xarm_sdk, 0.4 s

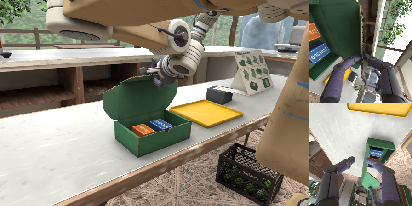R 612 -180 1027, 18 42 -89, -98 -1 -20, 25, tips 0 -21 146, 0 21 146. L 542 0 1033, 87 -30 -39, 41 0 91, 1, tips 0 13 145, 0 -5 145. Base. Camera -16 451 1183, 73 -60 -32, -62 -78 4
right.set_servo_cartesian([611.9, -180.1, 1026.8, -167.3, 24.2, -84.2])
right.set_gripper_position(171)
right.move_thumb(0.0, -21.2, 145.7)
right.move_index(0.0, 20.8, 146.4)
left.set_servo_cartesian([541.7, -0.2, 1032.8, 113.0, 7.2, 73.8])
left.set_gripper_position(7)
left.move_thumb(0.0, 13.1, 144.9)
left.move_index(0.0, -4.5, 145.2)
base.move(0.0, 0.0, 0.0)

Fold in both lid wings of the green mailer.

right.set_servo_cartesian([611.9, -180.4, 1026.5, -167.3, 24.2, -84.2])
right.set_gripper_position(174)
right.move_index(0.0, 20.9, 146.3)
left.set_servo_cartesian([541.6, -0.6, 1032.7, 112.9, 7.2, 73.8])
left.set_gripper_position(223)
left.move_thumb(0.0, 28.4, 144.9)
left.move_index(0.0, -21.5, 145.2)
